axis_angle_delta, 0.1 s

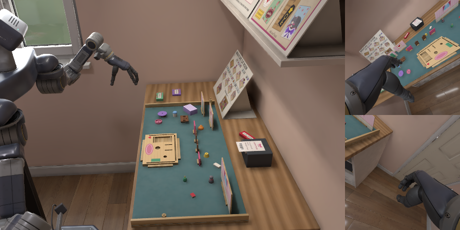R 417 -580 967, 0 1 -100, 100 0 0, 17, tips 15 31 124, 23 62 125, 6 62 125, -10 40 66, -22 39 59. L 366 365 1092, 0 0 -100, -100 0 0, 96, tips 15 12 123, 21 -106 124, 4 -106 125, -13 -107 122, -28 -104 102. Base. Camera 625 -1045 1697, -2 87 -49, 100 0 -4

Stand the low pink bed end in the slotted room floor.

right position: 0.1 0.1 0.0; rotation: -0.87 0.50 -0.01 0.2; gripper: 1.7; thumb: 0.0 0.0 0.0; index: 0.0 0.0 0.0; middle: 0.0 0.0 0.0; ring: 0.0 0.0 0.0; little: 0.0 0.0 0.0
left position: 0.1 0.2 -0.1; rotation: -0.99 -0.07 0.08 0.2
base: 1.7 4.0 2.3
